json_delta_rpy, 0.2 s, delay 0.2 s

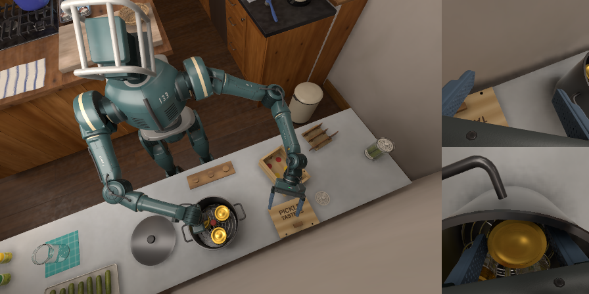R 522 2 115, 0 -1 -100, -100 9 0, 72. L 620 351 240, 65 -48 -59, -58 -81 1, 100. Base. Camera 670 124 1130, -42 9 -90, 35 93 -7

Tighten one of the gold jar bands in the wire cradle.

{"right": {"grip": 0.80}}
